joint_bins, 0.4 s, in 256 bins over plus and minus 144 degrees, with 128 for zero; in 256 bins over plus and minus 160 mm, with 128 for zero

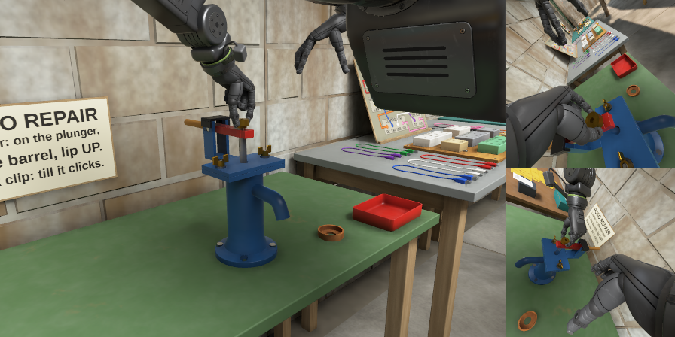R joints 95 61 -85 124 87 -60 16, 457 -141 392, 0 1 -100, 66 75 0, 81, tips 13 -10 103, 18 89 104, 3 90 105, -11 90 102, -24 88 86. L joints 112 37 -126 111 100 -27 -1, 479 55 296, 0 1 -100, -39 92 0, 12, tips 13 -22 104, 14 -58 105, 6 -37 53, -8 -34 48, -18 -34 43. Torso joints 796. Base. Camera -193 462 414, 81 -52 -27, -55 -84 -2

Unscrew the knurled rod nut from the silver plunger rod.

128 128 128 128 128 128 128 255 128 128 128 128 128 128 128 128 128 128 128 128 128 128 128 123 128 136 135 97 105 182 0 128 127 128 128 129 128 128 128 128 128 127 127 128 127 127 128 128 128 128
